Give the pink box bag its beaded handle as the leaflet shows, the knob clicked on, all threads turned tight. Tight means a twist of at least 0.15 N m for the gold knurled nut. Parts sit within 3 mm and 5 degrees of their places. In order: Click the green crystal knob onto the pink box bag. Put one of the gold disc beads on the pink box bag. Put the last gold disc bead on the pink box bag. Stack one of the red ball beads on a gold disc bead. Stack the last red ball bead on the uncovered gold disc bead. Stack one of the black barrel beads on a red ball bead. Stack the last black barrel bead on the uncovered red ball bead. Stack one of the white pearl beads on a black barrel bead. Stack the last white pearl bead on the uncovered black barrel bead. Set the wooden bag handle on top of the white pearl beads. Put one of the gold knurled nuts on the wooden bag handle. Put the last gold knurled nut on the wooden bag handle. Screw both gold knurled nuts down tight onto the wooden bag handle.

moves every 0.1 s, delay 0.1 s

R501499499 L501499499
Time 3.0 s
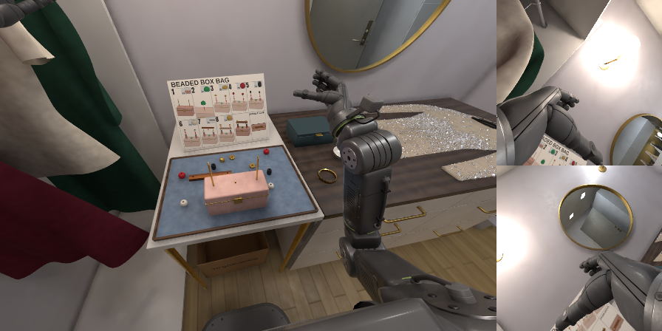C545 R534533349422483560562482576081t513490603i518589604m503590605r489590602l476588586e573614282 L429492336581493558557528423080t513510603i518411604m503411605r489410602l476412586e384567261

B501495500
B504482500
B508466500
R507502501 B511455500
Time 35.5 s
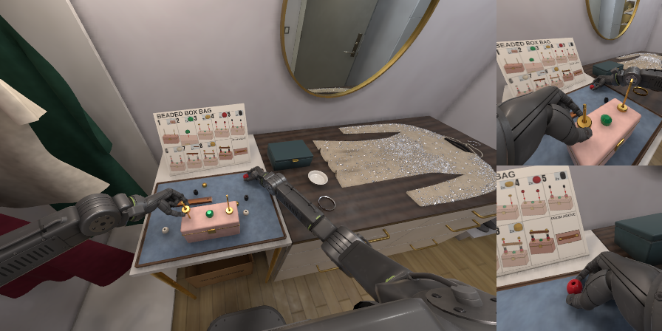C545 R498650380426564519525500597014t512520605i512557606m505536562r492534555l482533550e564614285 L450617315563578496492501400012t513479605i513444605m506463556r492465550l482465545e374571235

Rt501514496i502487496 L501527498t500499500i500502500
Ri502487496m500500497r500500498l501500498 L501521498t500501500i500499500
Rm500500497r500500498l501500498 L501512499t500501500i500499500
Rr500500498 Lt500502500i500498500
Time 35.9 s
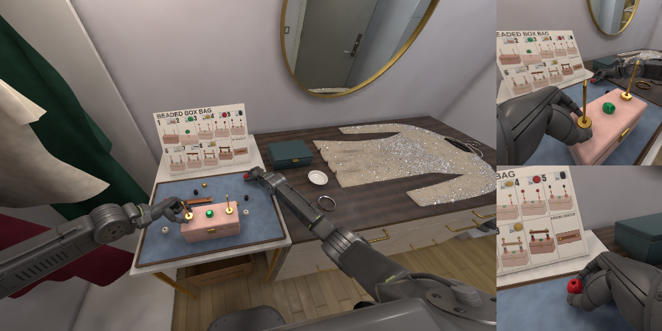C545 R498650380426564519525500597012t512521604i513556605m505537558r492534552l483533547e564614285 L450625314563578496492501400015t513480605i513443605m506463556r492465550l482465545e375574235

Rm500500497r500500498l500500498 Lt500502500i500497500
Lt500506500i500494500m500500501r500500501l500500501
Rm500500497r500500498l500500498 Lt499508500i500493500m500501504r500500502l500501502
Lt499508500i500495500m500501504l500501503
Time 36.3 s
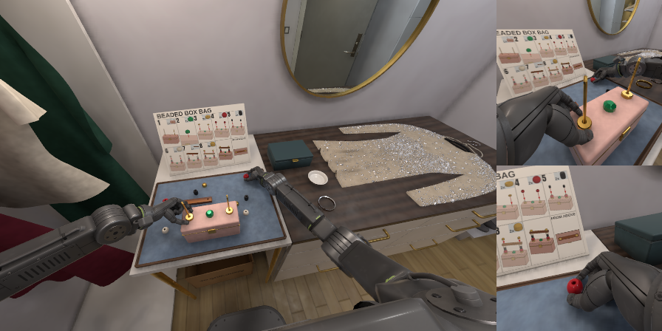C545 R498650380426564519525500597012t512521604i513556605m506537555r492534550l482533545e564614285 L450625314563578496492501400022t513485605i513437606m506463557r492465551l482466546e375575235

Rm500501498r500500498l500500498 Lm500500504r500500502l500501503
Lt499503499m500500503l500501502
Lr500500502l500501502
R501498499r499501499l500501499 L500499499i500499500l500500501
R500493496500499500500 L496498501500503500500t500499500r500500502
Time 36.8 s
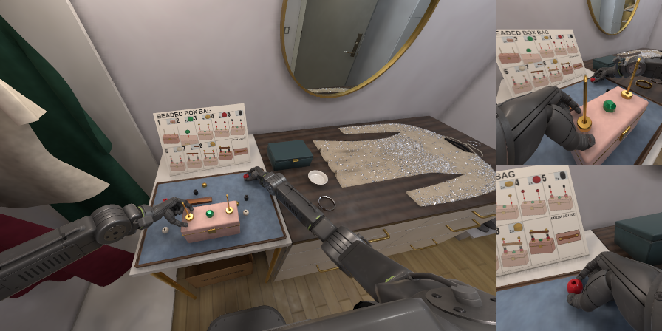C545 R498650380426564519525500597013t512521604i513556605m506538553r492534548l482533543e564614285 L450625314563578496492501400028t512490604i513435606m506464562r492465553l482467549e376575235

R499487491500498500500 L489496505500506501500
R495478479500495500500 L478495511500511501500t500498501
R492471467500492500500r500501499l500501500 L468496517500515502500r500501501
R489465457500488501500 L459504522500518502500t500499500
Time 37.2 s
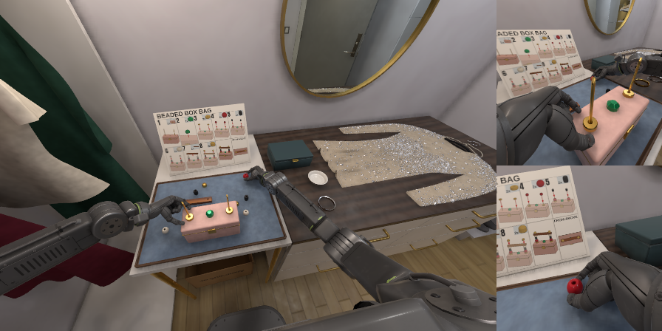C545 R497645376426565516522500598013t512521604i513556605m506538553r491535548l482534543e568615282 L445624317562578491484501401027t512488605i512434606m506464562r492465555l482467550e375572237

R489462454500485501500 L455514525501519502500
R489459454500482501500e533488500 L454524527501515502500e513518526
R490456456500481500500 L455530529501510502500e516520528
R491453457500480500500 L456528533501502503500e516515529
